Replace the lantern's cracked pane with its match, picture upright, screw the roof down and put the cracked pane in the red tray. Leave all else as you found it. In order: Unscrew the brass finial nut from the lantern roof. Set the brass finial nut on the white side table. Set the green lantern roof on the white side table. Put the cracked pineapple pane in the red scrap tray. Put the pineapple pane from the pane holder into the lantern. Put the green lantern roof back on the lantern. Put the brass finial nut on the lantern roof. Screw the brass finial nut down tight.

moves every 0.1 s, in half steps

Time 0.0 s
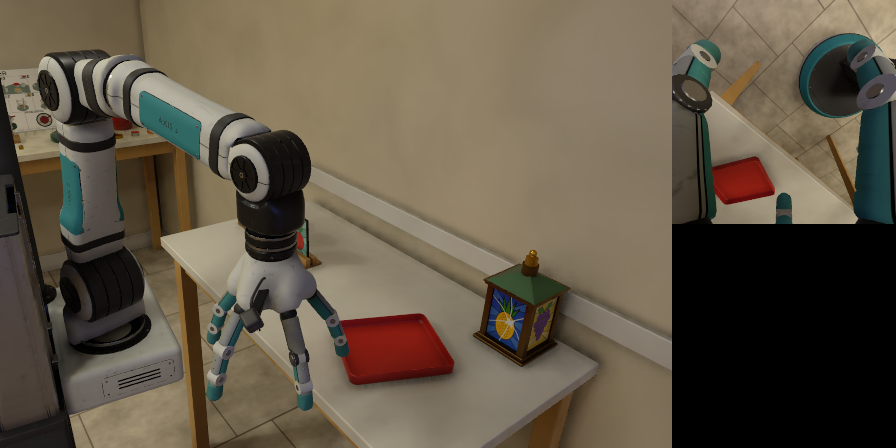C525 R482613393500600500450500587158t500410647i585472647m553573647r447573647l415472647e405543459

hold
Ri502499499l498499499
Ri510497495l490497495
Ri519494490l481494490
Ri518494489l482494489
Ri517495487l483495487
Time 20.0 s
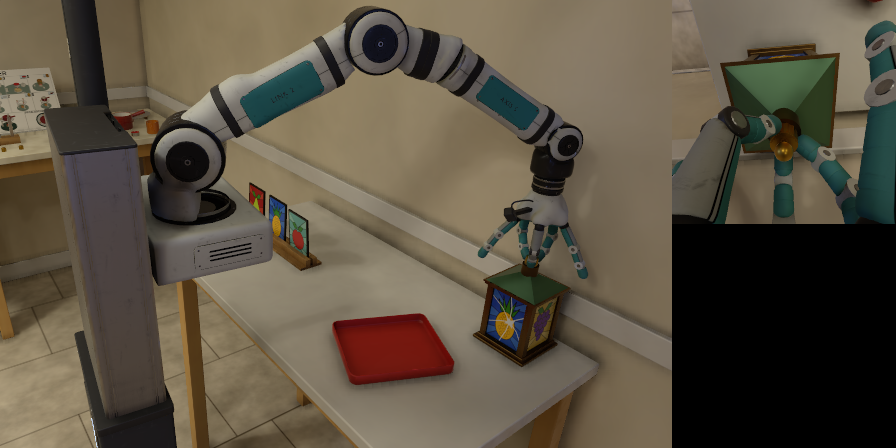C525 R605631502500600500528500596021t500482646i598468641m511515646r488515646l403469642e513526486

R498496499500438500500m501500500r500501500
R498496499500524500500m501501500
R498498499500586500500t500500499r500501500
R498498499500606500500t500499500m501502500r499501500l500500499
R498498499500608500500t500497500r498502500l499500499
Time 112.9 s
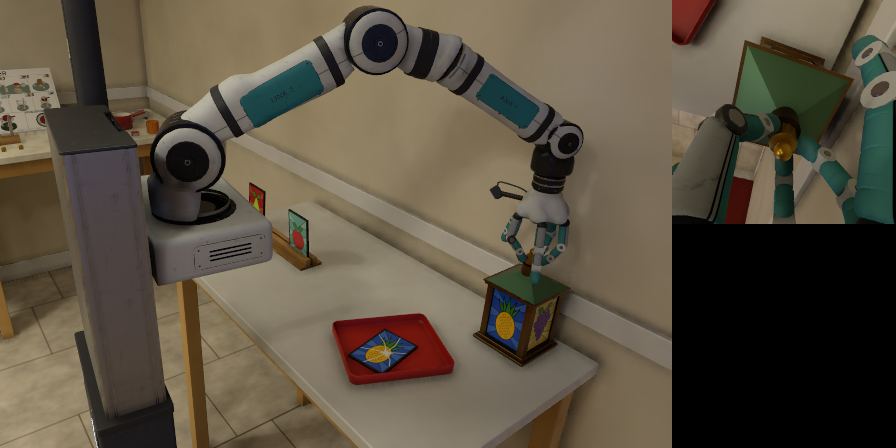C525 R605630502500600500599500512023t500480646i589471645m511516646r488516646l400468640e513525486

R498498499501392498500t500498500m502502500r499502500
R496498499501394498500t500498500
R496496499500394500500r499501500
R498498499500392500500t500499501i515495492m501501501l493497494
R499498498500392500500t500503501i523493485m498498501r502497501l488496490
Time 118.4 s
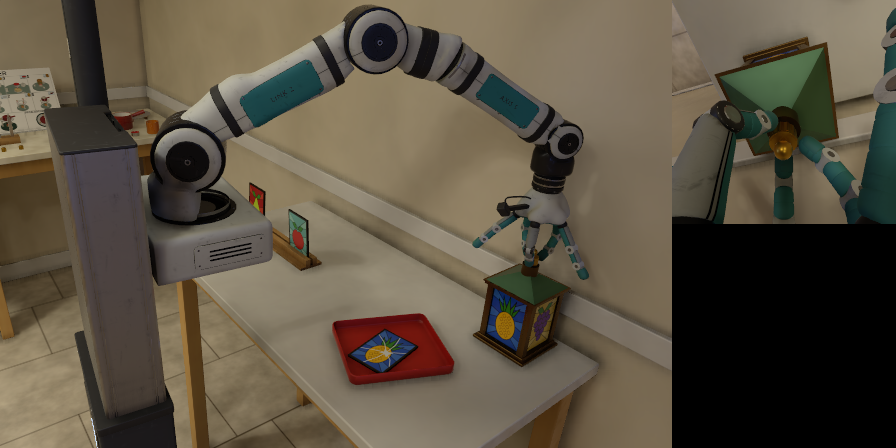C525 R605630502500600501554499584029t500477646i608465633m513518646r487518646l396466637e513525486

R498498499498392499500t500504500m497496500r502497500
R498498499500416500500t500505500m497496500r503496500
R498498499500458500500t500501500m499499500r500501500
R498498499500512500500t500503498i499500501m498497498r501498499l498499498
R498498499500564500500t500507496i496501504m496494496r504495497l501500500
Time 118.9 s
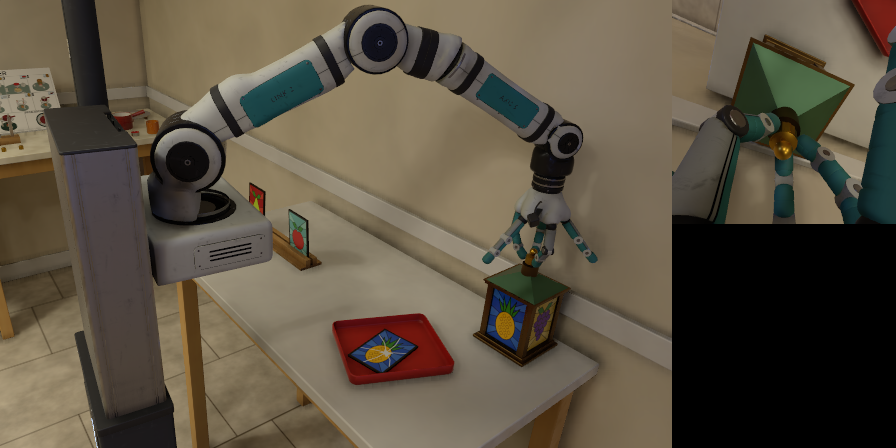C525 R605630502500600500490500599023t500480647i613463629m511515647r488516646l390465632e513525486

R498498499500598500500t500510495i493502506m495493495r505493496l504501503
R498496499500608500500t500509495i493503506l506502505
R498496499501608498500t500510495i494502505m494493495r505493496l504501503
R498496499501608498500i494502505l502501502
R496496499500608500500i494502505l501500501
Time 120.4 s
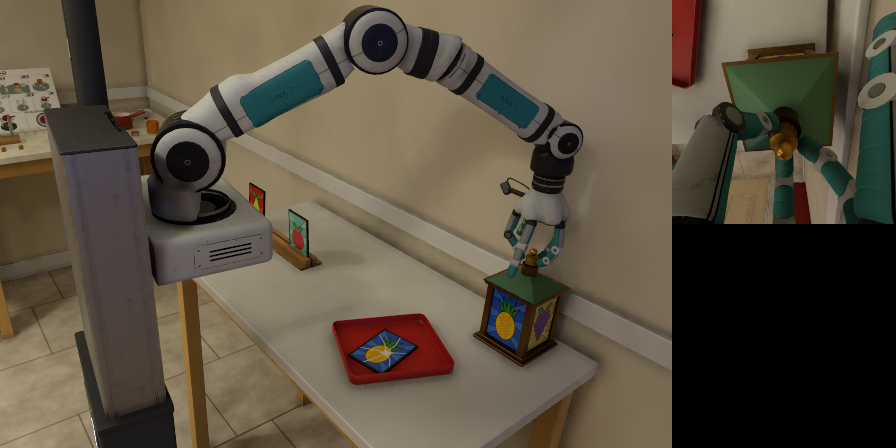C525 R605630502500600500592500462026t500479646i603467638m512517646r488517646l400468640e513525486

R499498498500416500500t500499500i505498496m501501500r499501500l493498495
R499498498500396500500i507498494m501501500l491497493
R498498499500392500500m501501500l491497493
R498496499500392500500i507498494l495498495
R498496499500392500500i507498494l496498496
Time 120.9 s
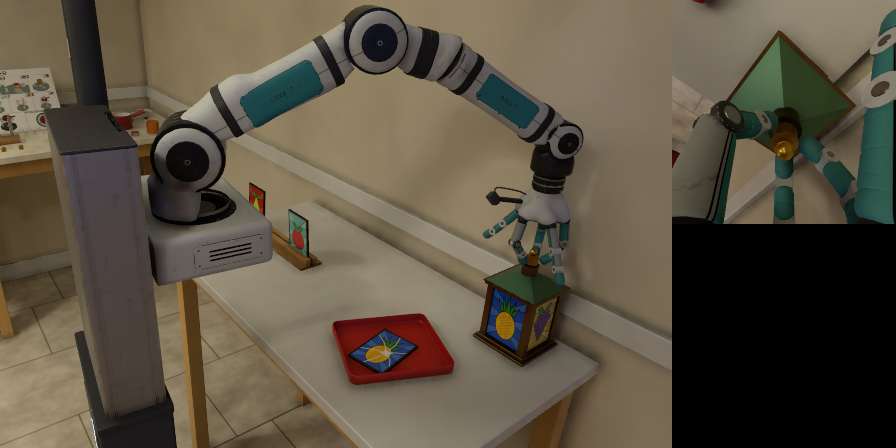C525 R605630502500600500587500549029t500477646i607465635m513519646r487519646l390465632e513525486

R498498499500392500500t500499500i506498494
R498498499500392500500i503499497l498499498
R498498499500392500500t500503500m498497500r502498500
R497498497501392498500m497496500r502497500
R497498497501416498500t500504500m497496500r502497500
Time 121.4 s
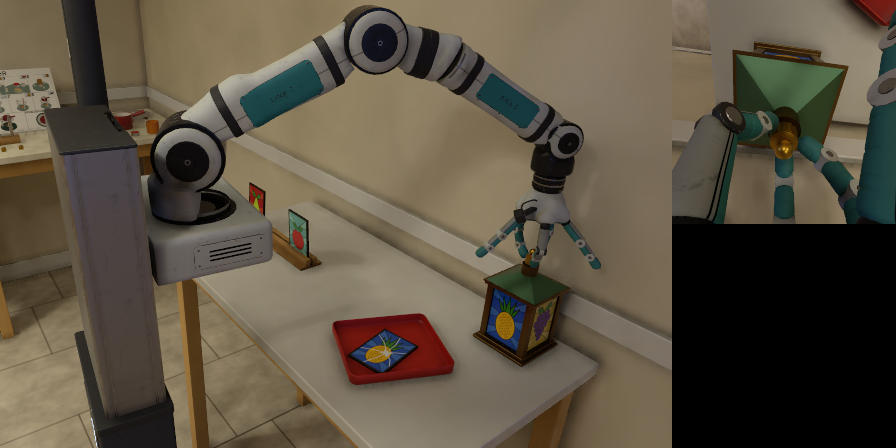C525 R605630502500600500517500599027t500478646i610464632m513517647r487518646l388463629e513525486

R498498499500458500500t500504500m498497500r502496500
R498498499500512500500t500501500m499498499r500499500
R498498499500564500500t500503498i501500499m497496497r503497498l503501503
R496498499500598500500t500507496i497501502m495494496r504495496l506502505
R499498498500608500500t500509495i494502505m494493495r505493495l506502505
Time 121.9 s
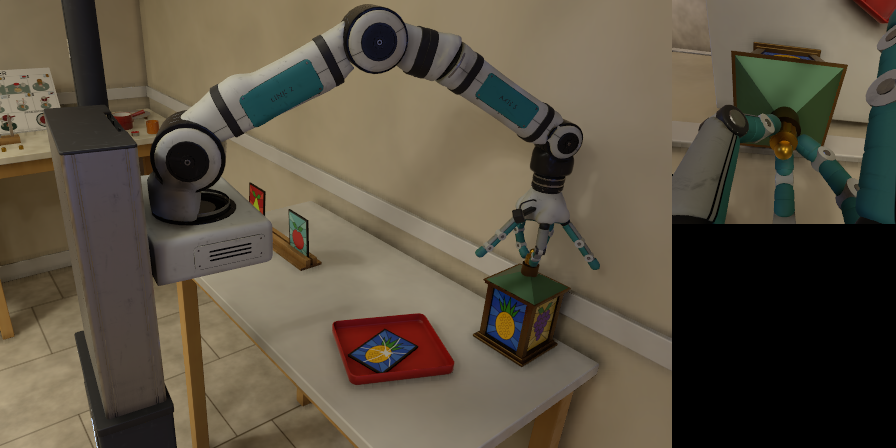C525 R605630502500600500529500596021t500482646i608465633m511515646r489516646l390464632e513525486

R499498498500608500500i494502505l506502505
R499498498500608500500i496501503m494493496r504493496l506502505
R497496497500608500500l506502505
R497496497502608501500i498500501l506502504
R499498498502608501500t500506497i499500500m495495497r502495497l503501502
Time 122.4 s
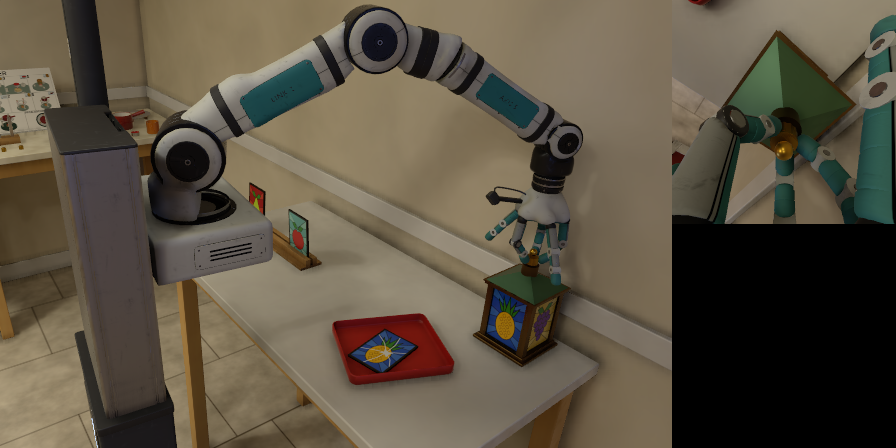C525 R605630502500600500592500538020t500483645i601467639m511514646r490515646l398467638e513525486

R497498497500608500500t500502499i501500500m499499499r501498499l498500499
R497496497500602500500t500499500m500501500r500501500l496499497
R498498499500564500500i501500500
R498498499500518500500t500499500m500500499r499500500l498499499
R498498499500460500500t500499500m500501500r499501500l499499499
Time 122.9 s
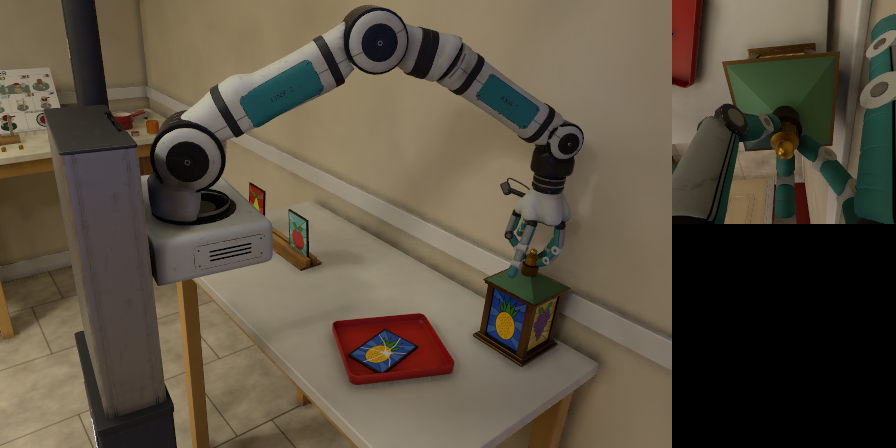C525 R605631501500600500593500462023t500481646i601467639m512516647r490517646l399467640e513525486

R498498499500416500500t500498500m501501500r498501500l498499498
R498498499500394500500l499500499
R498498499501392498500t500500499
R498498499501392498500t500499500i503499498m501501500l497499498
R496498499500392500500i506498495m501502500r499501501l494498495
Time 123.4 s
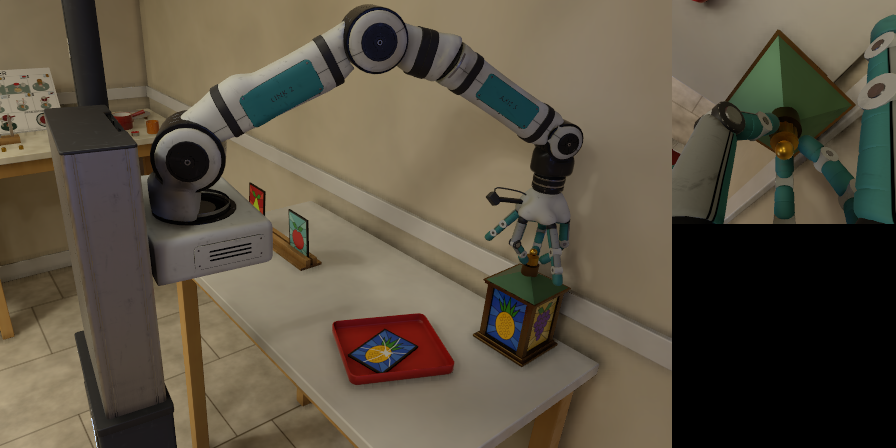C525 R605630502500600500587499549026t500479645i602467639m513517647r488518646l396466637e513525486

R496498499498392499500t500498501l493498494
R498498499498392499500t500498501i510497491m499500500l493498494
R498498499500392500500t500502501m497497500r501497500
R498498499500392500500t500504501m497496500r503496500
R499498498500416500500t500505500m497496500r503496500
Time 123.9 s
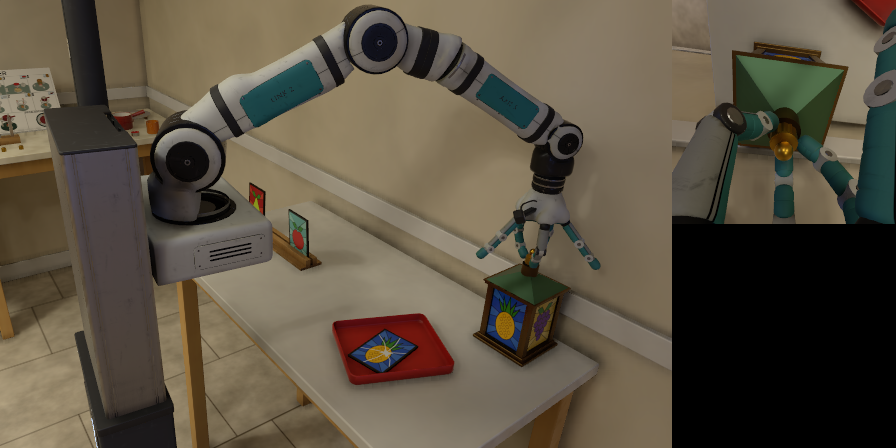C525 R605631502500600500507500600025t500479647i609465633m512516647r488516647l387464629e513525486

R498498499500458500500t500501499m499499499r501499499
R496498499500512500500t500503497i503499497m498497497r502497497l501500501
R496498499500564500500t500507496i499500500m496494496r505494496l504501504
R499496498500596500500t500509495i496501503m495493495r506493495l507502506
R499496498500608500500t500508496i495501504m494494496r505492495l507502506
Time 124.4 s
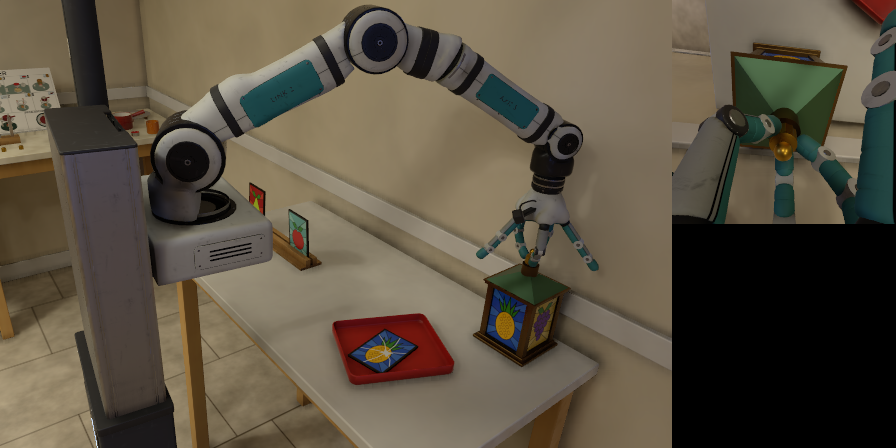C525 R605631502500600500528500596021t500482645i605466636m511514646r489516646l391464633e513525486

R499496498500610500500i496501503l506502505
R499496498500608500500l506502505
R499496498501608498500i499500501l506502504
R499496498501608498500l504501503
R499496498500608500500t500505497m495496497r503494497l501500500
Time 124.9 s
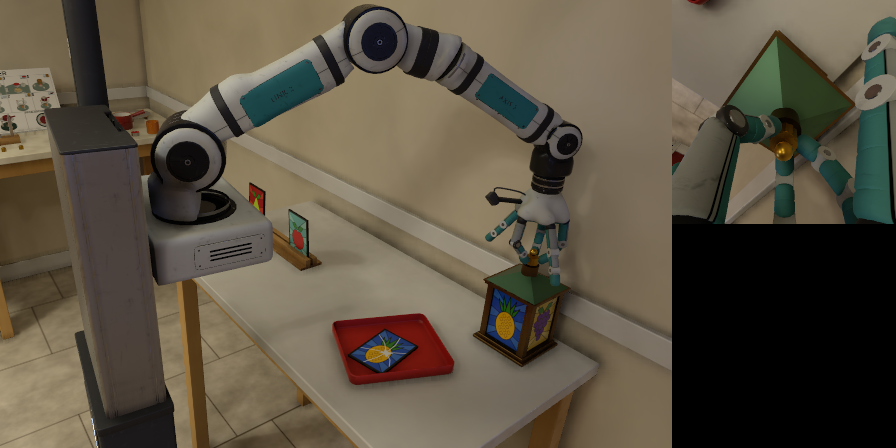C525 R605631502501600500596499529020t500483645i600467640m511514646r490515646l400467640e513525486

R499496498500608500500t500501499m499499499r501498499l498499499
R497496497500602500500t500499500m500501500r500501500l498500499
R497496497500564500500m500501500r499501500
R496498499500518500500m500501500r499501500l497499498
R498498499500460500500t500499500r499501500
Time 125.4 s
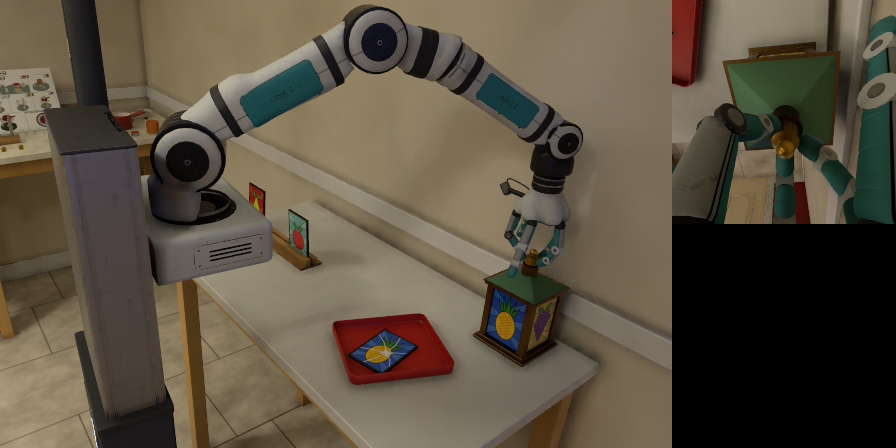C525 R605630501500600500593500462023t500481645i600467640m513516646r489516646l398467639e513525486

R498498499500416500500m500501500r499501500
R498498499500394500500m501500499r499501500
R498498499500392500500m501500499
R498498499500392500500
R498498499500392500500
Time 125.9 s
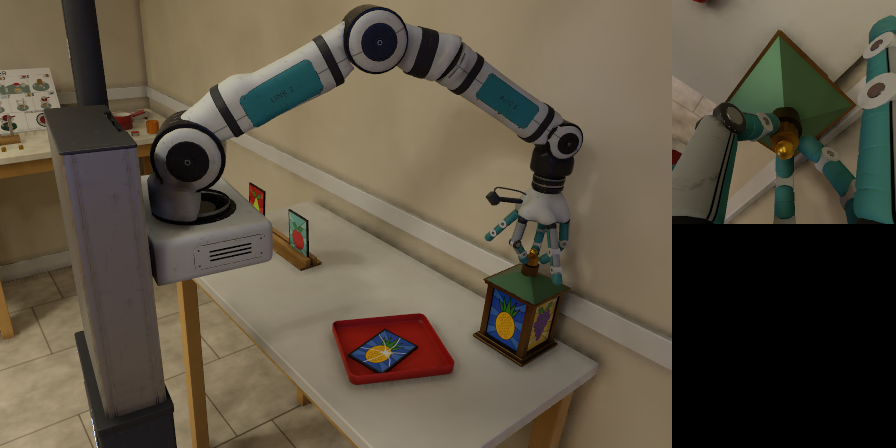C525 R605630501500600500587500549026t500480645i600467640m513516645r488518646l397466638e513525486

R498498499500392500500t500499500i505499496m500501500r499501500l496499497
R498498499500392500500t500498501i510497492m500503501r499501501l492498493
R498498499500392500500t500502501i512496490m498500501r501498501l491497492
R498498499500392500500m498498501r502497501
R497498497500416500500t500504501i504499496r503495500
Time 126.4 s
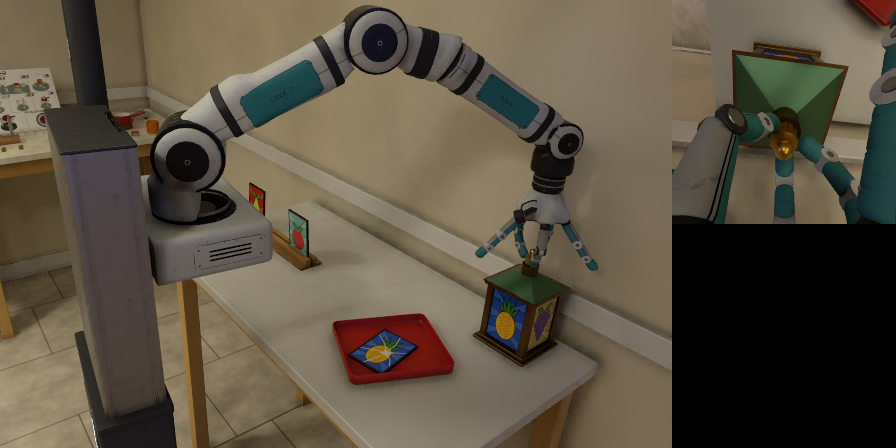C525 R605631502500600500517500599026t500480646i610464632m513518646r488518647l392465633e513525486

R497498497500458500500t500500501m497496500
R498498499500512500500t500503498m499498499r502496498
R498498499500564500500t500507495i495502505m497495496r505494495l501500501
R498498499500596500500t500507496i494502505m497497497r505495496l505502504
R496498499500608500500t500508496i494502505m496496497r505494496l507502506
